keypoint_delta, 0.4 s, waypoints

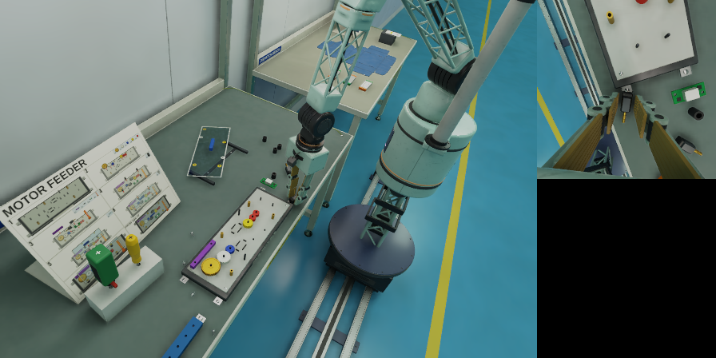R 217 874 862, 0 100 0, -58 0 82, 32. Base. Camera 1705, 9 68 73, 99 -13 0

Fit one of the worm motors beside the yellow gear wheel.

R500500500490500514510500486 B500500500
